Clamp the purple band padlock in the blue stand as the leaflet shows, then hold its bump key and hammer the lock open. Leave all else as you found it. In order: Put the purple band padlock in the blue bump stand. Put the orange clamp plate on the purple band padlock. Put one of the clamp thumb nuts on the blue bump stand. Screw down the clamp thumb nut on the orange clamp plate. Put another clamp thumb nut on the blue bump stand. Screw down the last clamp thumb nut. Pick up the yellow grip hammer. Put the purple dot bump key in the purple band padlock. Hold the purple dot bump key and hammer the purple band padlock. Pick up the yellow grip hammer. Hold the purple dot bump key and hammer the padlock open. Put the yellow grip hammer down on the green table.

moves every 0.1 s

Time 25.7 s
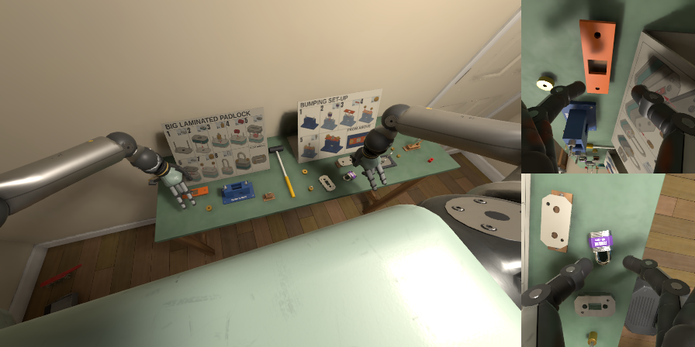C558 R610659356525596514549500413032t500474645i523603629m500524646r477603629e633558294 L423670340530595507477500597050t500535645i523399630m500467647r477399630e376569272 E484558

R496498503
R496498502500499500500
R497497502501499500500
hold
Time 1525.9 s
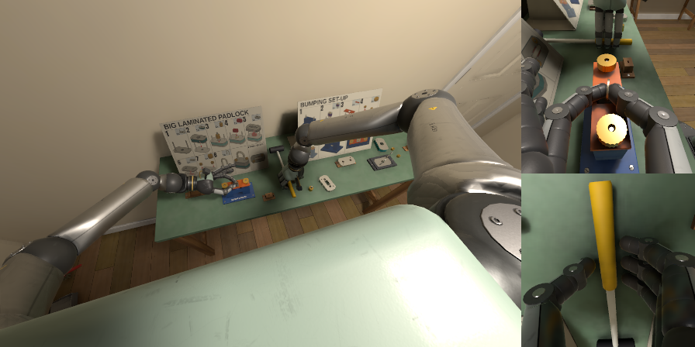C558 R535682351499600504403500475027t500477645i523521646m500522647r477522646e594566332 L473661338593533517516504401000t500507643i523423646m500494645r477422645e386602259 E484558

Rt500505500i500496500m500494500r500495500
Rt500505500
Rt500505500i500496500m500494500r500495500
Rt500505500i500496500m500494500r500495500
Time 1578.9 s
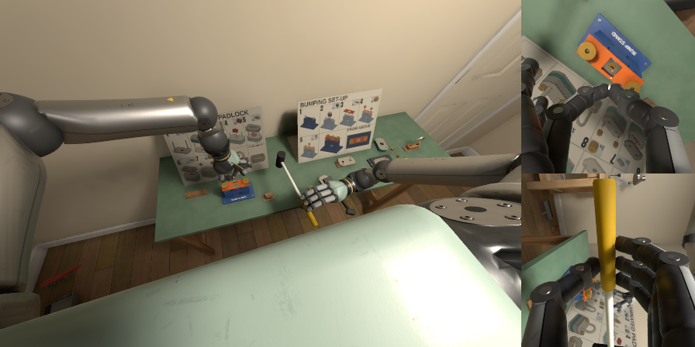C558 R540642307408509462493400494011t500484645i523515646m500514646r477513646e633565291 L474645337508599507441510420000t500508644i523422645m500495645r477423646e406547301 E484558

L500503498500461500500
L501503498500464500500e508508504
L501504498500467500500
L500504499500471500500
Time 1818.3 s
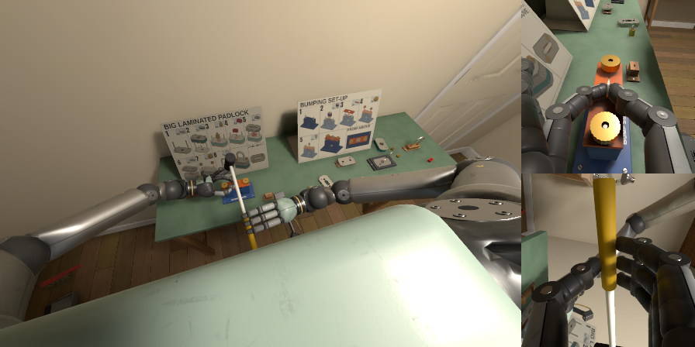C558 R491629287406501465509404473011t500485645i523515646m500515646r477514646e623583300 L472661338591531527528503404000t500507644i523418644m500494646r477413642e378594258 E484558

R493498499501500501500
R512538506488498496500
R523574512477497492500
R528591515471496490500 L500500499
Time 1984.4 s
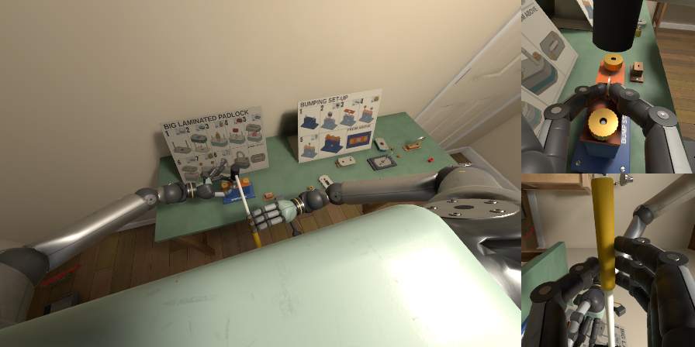C558 R496643290408498461506400492011t500484645i523514646m500513647r477512646e620589299 L472661337589531533534503406000t500509646i523398629m500492647r477398629e378597253 E484558

Lt500492496i500504503m500512494r500504503
Lt500491495i500506505m500514493r500506505
Lt500493497i500506505m500510495r500506505
Lt500494497i500506505r500506505
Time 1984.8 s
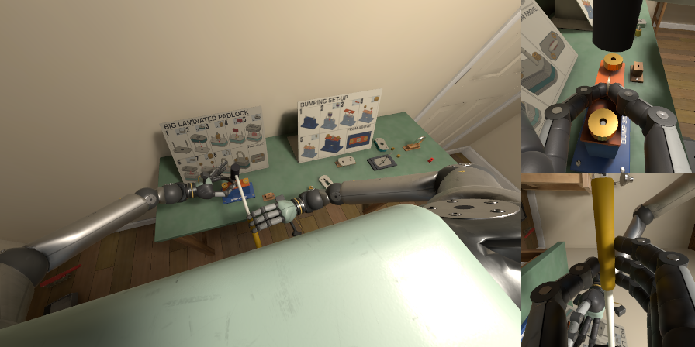C558 R495643290408498461506400492011t500484645i523514646m500513647r477512646e620589299 L472661337589531533534503406000t500508645i523403634m500493646r477403634e378597253 E484558

Li500506505r500506505
Li500507505r500507505
L500500499i500507504r500507504
Li500506504
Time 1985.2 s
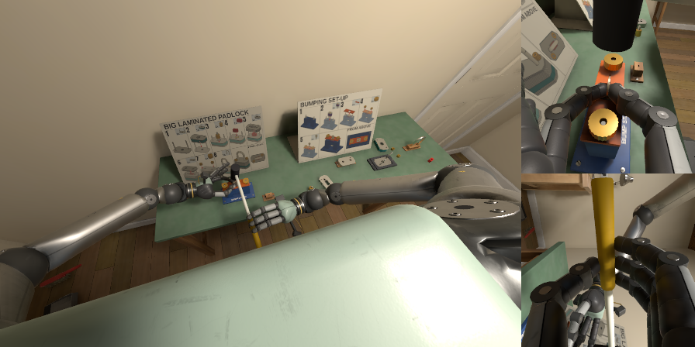C558 R496643290408498461506400492011t500484645i523514646m500513647r477512646e620589299 L472661337589530533534503406000t500508645i523412640m500493646r477412640e378597253 E484558

Li500506504r500505503
Li500506504r500507504
Li500503502r500507504
L500499499
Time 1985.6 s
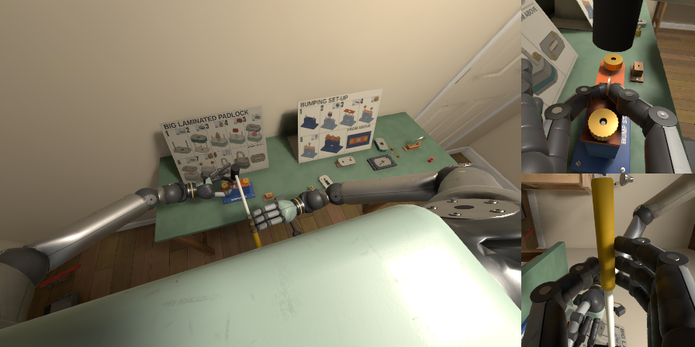C558 R496643290408498461506400492011t500484645i523514646m500513647r477512646e620589299 L472661337589530533534503406000t500508645i523417643m500493646r477419644e378597253 E484558

Lt500493497i500499499m500511495
Lt500494497i500498499m500510495r500502501
Li500499499
Lr500501500
hold
Li500502501r500501500
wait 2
L499499499500505500500
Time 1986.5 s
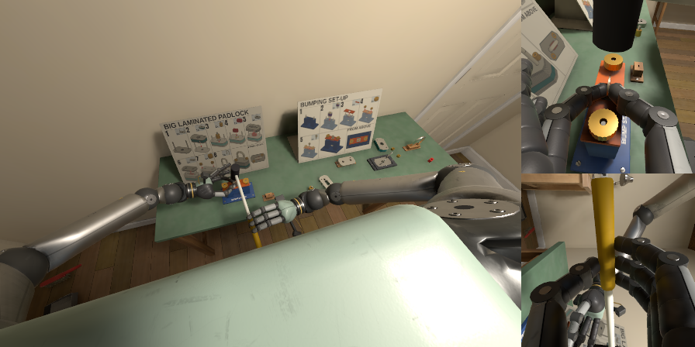C558 R496643290408498461506400492011t500484645i523514646m500513647r477512646e620589299 L472661337589531533534503406000t500508645i523417643m500493646r477422645e378597253 E484558

L499499500500509500500
L499499501500507501500
hold
L500499499500500500500
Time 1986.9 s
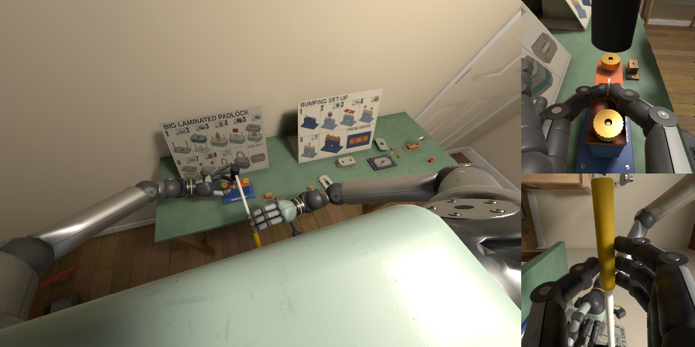C558 R495643290408498461506400492011t500484645i523514646m500513647r477512646e620589298 L471661337592531525525503403000t500508645i523418643m500493646r477422645e379595257 E484558

hold
hold
L499499500500504500500
L499499500500506500500
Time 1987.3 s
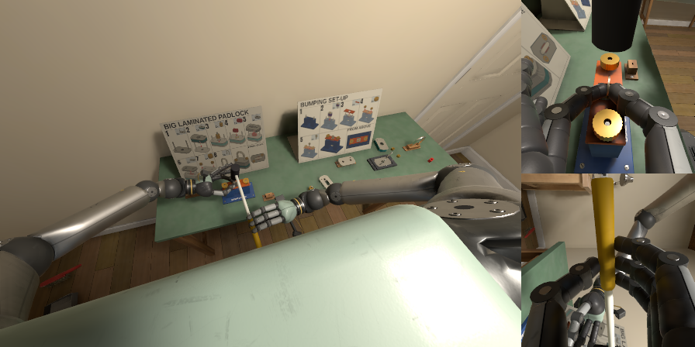C558 R496643290408498461506400492011t500484645i523514646m500513647r477512646e620589299 L472661337592531523523503403000t500508645i523418643m500493646r477422645e380595259 E484558

L499499500500504500500
hold
hold
R501481495507501502500
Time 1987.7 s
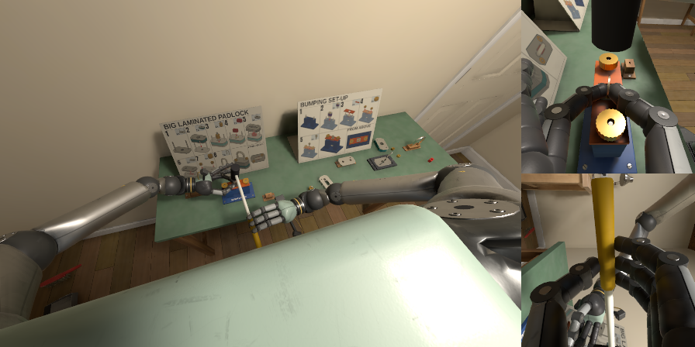C558 R495643290408498461506400492011t500484645i523514646m500513647r477512646e620589298 L471661337593531520520503402000t500509645i523418643m500493646r477422645e380595260 E484558

R501463492514502504500 L500499499
R491455491516502505500e511478501
R482458492515501505500
R485473495509500503500
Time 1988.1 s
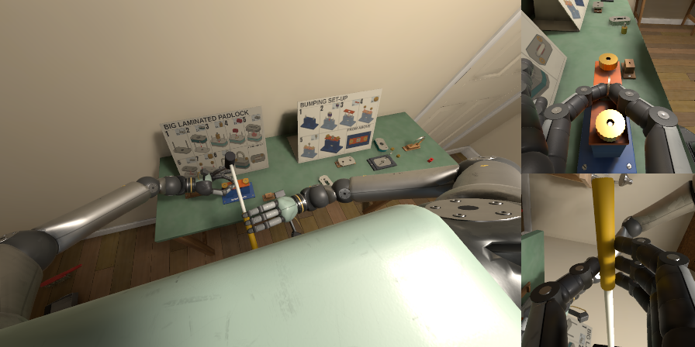C558 R492626288407500463511405472011t500484645i523514646m500513647r477512647e624582299 L471662338593531520520503402000t500509645i523418643m500493646r477422645e380595261 E484558

R496497499501500500500
R508539505487499496500
R516579509475497492500
R519592511471497490500
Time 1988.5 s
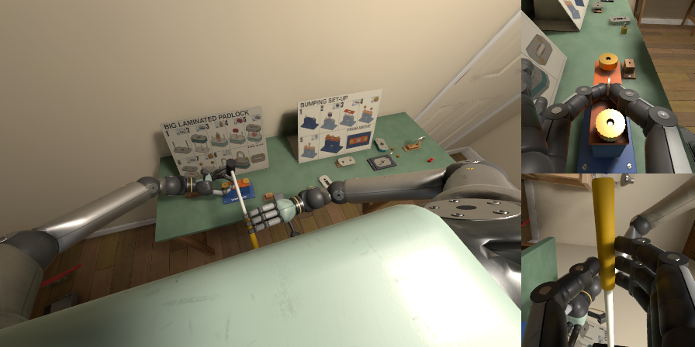C558 R494641290408499462506401489011t500484645i523514646m500513647r477512647e620589299 L472661338593531520520503402000t500509645i523418643m500493646r477422645e381595261 E484558

R517538506488499496500
R512458497513502504500i500490496m500487495r500487494
R509421492525503508500i500492497r500485493 Lt500491496i500501500m500511495
R497463494512501504500i500487495r500491496e512479501 Lt500489495m500513494
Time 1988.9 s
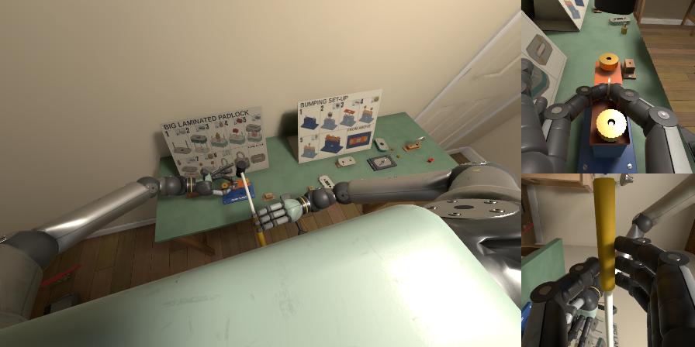C558 R500636290407499463508402483011t500484645i523514646m500513647r477512646e625582296 L472662337593531520520503402000t500509645i523418644m500494646r477422645e381595260 E484558

R484522499494499498500 Lt500493497i500502501m500508497r500501500
R484534502489499497500i500489496r500488495 Li500503501m500509496
R493514501495499498500
R499502499 Lt500492496m500511495r500499500
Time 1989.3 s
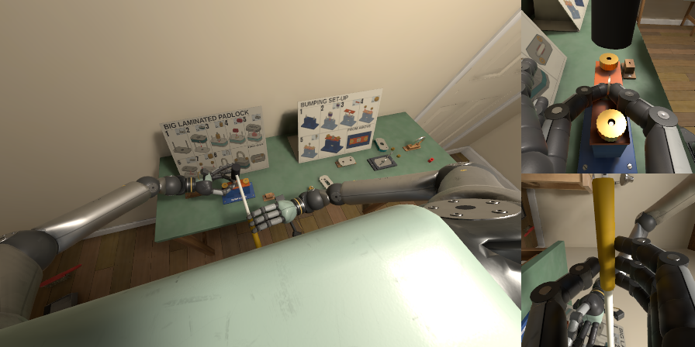C558 R496643290408498462506401491011t500483645i523514646m500513647r477512646e620589299 L472661337593531520520503402000t500509645i523421645m500494646r477423645e381595260 E484558

Lt500490495i500501500m500512494
Lt500491496m500511495
Rr500490496 Lt500493497m500509496r500501500
R500491498504500501500
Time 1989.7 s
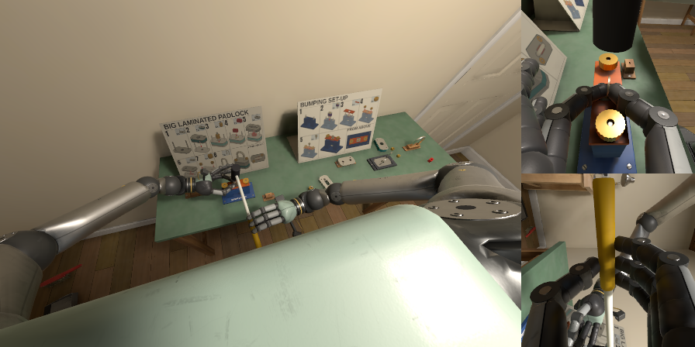C558 R495643290408499461505401491011t500484645i523514646m500513647r477512646e620588299 L471661337593531520520503402000t500508644i523422645m500494646r477422645e380595261 E484558

R503474495510500502500
R499460493515501503500
R487455492517501504500
R482462493513501505500
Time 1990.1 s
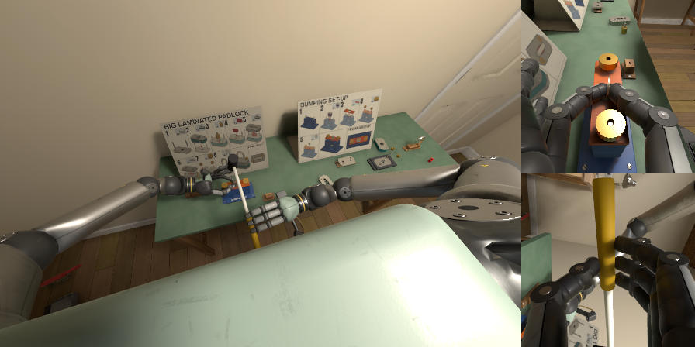C558 R494629288407502462509404473011t500484645i523514646m500513647r477512646e624581298 L471661337593531520520503402000t500508644i523422645m500493646r477423645e380595261 E484558

R488480497
R500513501496499499500
R511556507483498494500
R518586511472497491500e474536506
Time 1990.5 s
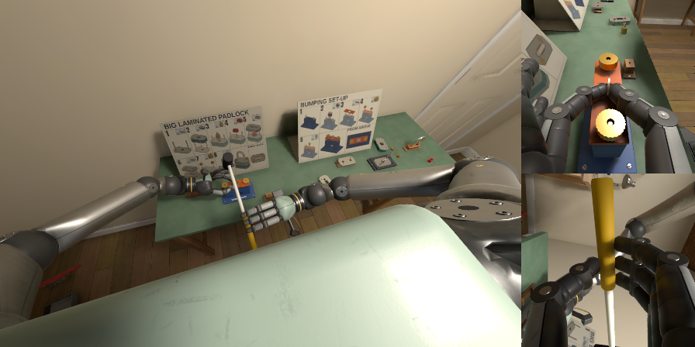C558 R493635289408501461507402480011t500484645i523514646m500513647r477512646e622585299 L472661338593531520520503402000t500508644i523422645m500493646r477423645e381595261 E484558

R519581510473497491500
R515515503495499498500
R512443495519502506500i500491496r500486494
R507422492525503508500 Lt500491496m500511495r500499500
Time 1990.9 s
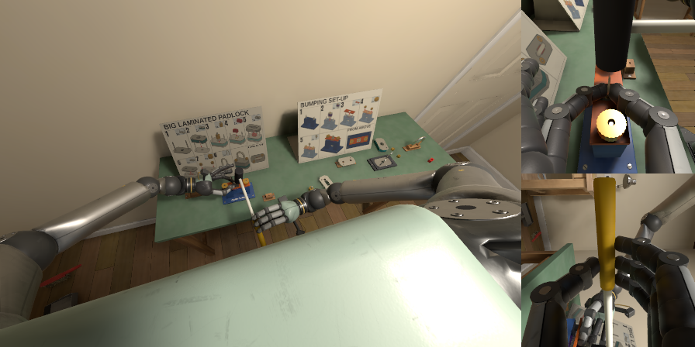C558 R500643291408500460505401489011t500484645i523515646m500513647r477512646e622586298 L472661337593531520520503402000t500509645i523422645m500494646r477423645e381595260 E484558

R493475494509501502500i500487495r500491496 Lt500489495m500514493
R482529499491499497500 Lt500493497m500509496
R485531502490499497500
hold
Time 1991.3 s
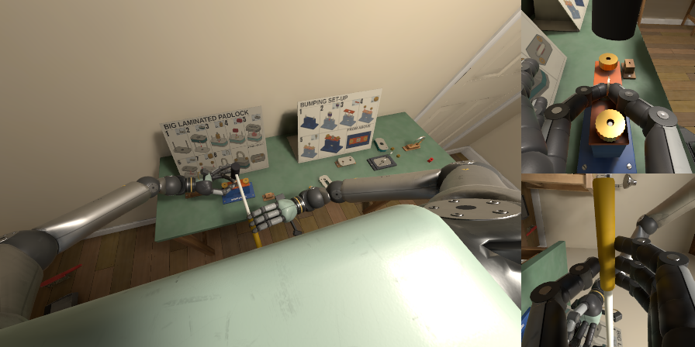C558 R495643290408500460504401489011t500484645i523514646m500513647r477512646e620588299 L472661337593531520520503402000t500508644i523422645m500493646r477422645e381595261 E484558

R500500498 Lt500492496m500510495
Lt500490495m500512494
Lt500492496m500510495r500501500
Lt500493497m500509496
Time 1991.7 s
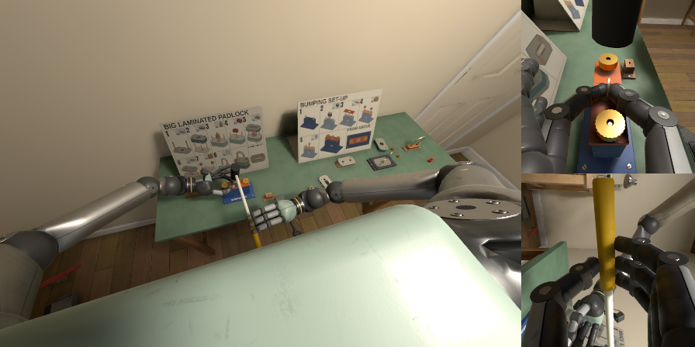C558 R495643290408501460504401489011t500484645i523514646m500513647r477512646e620588299 L471661338593531520520503402000t500508644i523422645m500493646r477422645e380595261 E484558

R501488498504500501500
R503471494510500503500
R497459492514501505500
R485455492515502506500e506485503
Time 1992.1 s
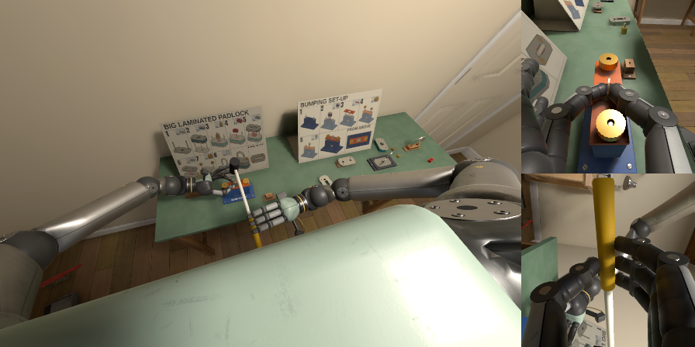C558 R495633289408502461508403477011t500484645i523514646m500513647r477512646e624582298 L472661337593531520520503402000t500508644i523422645m500493646r477423645e381595260 E484558

R483466494511501504500
R491485497
R502522502493499498500
R512564508480498494500
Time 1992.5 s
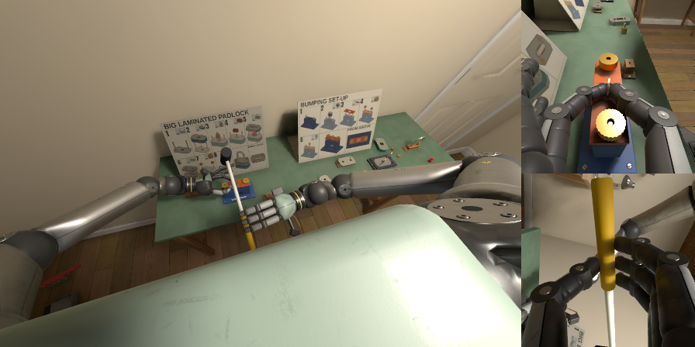C558 R492628288408502462509404472011t500484645i523514646m500513647r477513646e623582300 L472661338593531520520503402000t500508644i523422645m500493646r477423645e381595261 E484558

R518589511471497491500
R518576509475497491500
R514505502498500499500
R511438495521503506500i500492497r500485494 Lm500510495r500499500
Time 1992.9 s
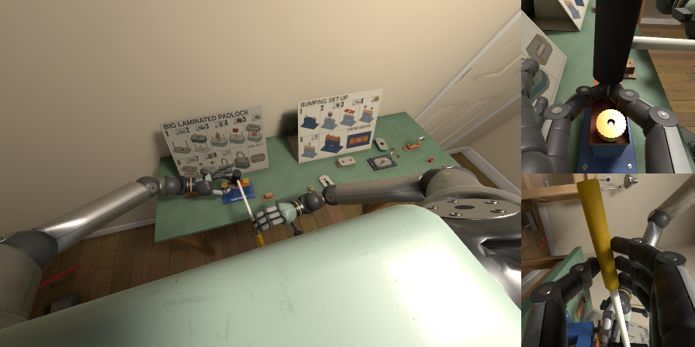C558 R499651291409499459502400499011t500484645i523513646m500513647r477514646e617591299 L472661337593531520520503402000t500508644i523422645m500494646r477423645e380594260 E484558

R506423492525503507500r500487495e534449492
R493477494507500502500i500487495r500491497e504489503 Lt500490496m500513494
R482529500491499497500e478527511 Lt500493497m500509496r500501500
R485532501490499497500
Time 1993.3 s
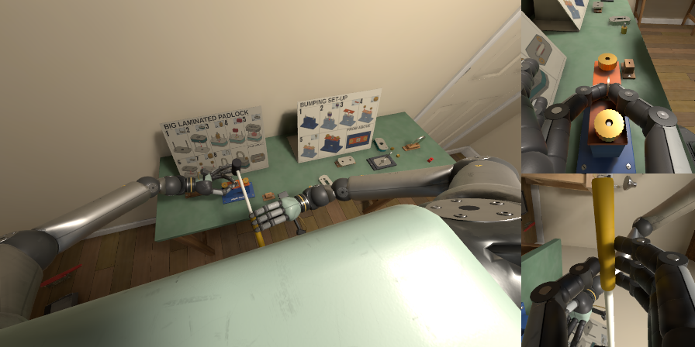C558 R497640290408501460505401486011t500484645i523514646m500513647r477513646e621585300 L471661338593531520520503402000t500508644i523422645m500493646r477422645e380595261 E484558

hold
R500500498 Lt500492496m500510495r500499500
Lt500490495m500512494
Lt500492496m500510495
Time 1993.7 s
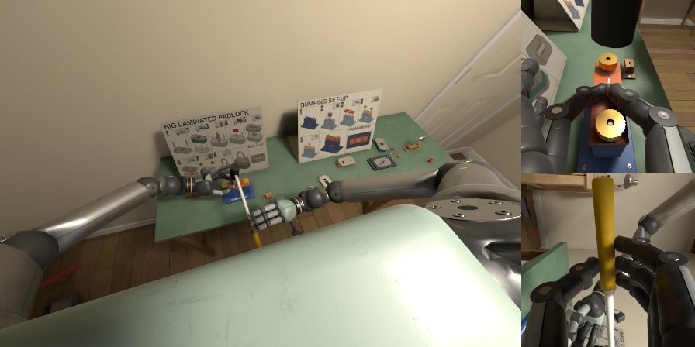C558 R495643290408501460504401489011t500484645i523514646m500513647r477512646e619588300 L471661337593531520520503402000t500508644i523422645m500493646r477422645e381595261 E484558

Lt500493497m500509496
R502488498504500501500
R505471494509501503500
R498460492513501504500
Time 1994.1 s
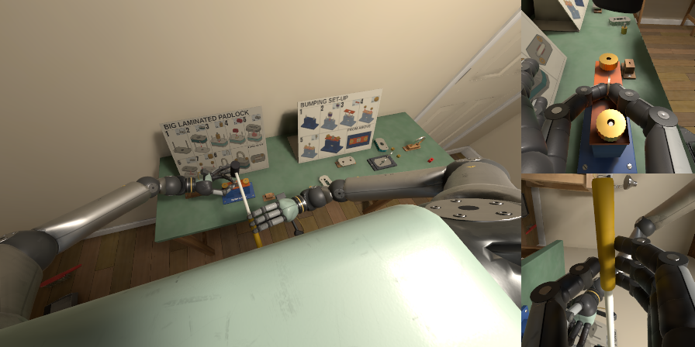C558 R497637289408501461505402484011t500484645i523514646m500513647r477512646e623584299 L472661337593531520520503402000t500508644i523422645m500493646r477422645e381595260 E484558

R485458492514501505500 Lm500510496
R482468494510501504500 Lm500509496
R490486497
R502521503494499498500
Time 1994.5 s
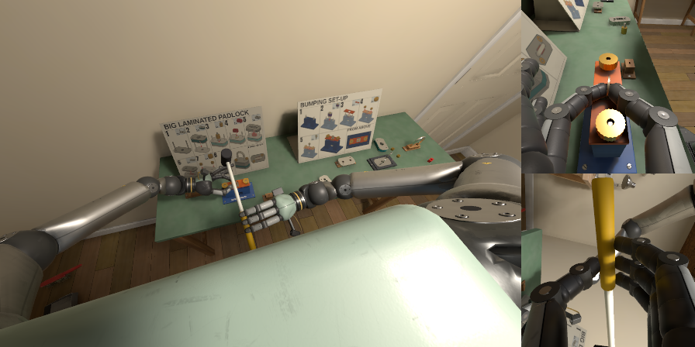C558 R491625287407503462509405470011t500484645i523514646m500513647r477513646e624580299 L472661338593531520520503402000t500508644i523422645m500493646r477422645e381595261 E484558

R513562509481498494500
R518588511472497491500
R518577510475497492500e473534505
R514505502498500499500e503494501
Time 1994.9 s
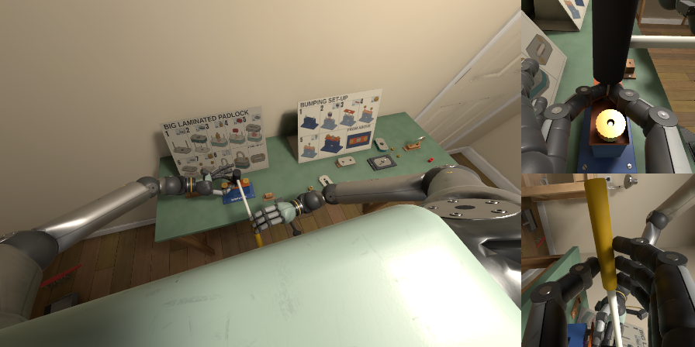C558 R498655292409498458500400504012t500484645i523511646m500513647r477516647e615594300 L471661337593531520520503402000t500508644i523422645m500493646r477422645e380595260 E484558

R511436495521503506500i500493497m500486494r500484494 Lm500510495
R506421491525503508500
R492476494508501502500i500487495r500491496 Lt500490496m500513494
R481529499491499497500 Lt500493497m500509496r500501500
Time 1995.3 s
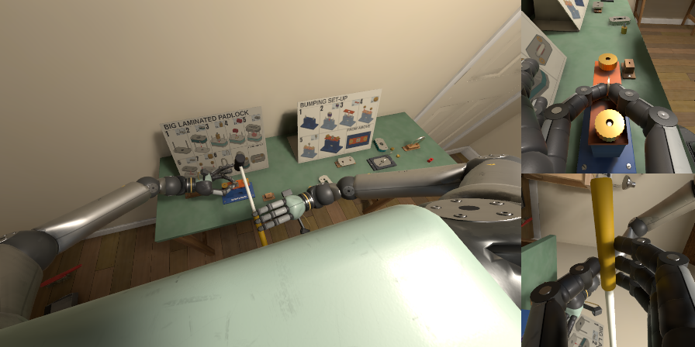C558 R499635291408502461506402481011t500484645i523514646m500513647r477513646e624581299 L471662338593531520520503402000t500508644i523422645m500493646r477422645e380595261 E484558

R484532501490498497500
R494510501496499499500
R500500499 Lm500510495
Lt500490495m500512494r500499500
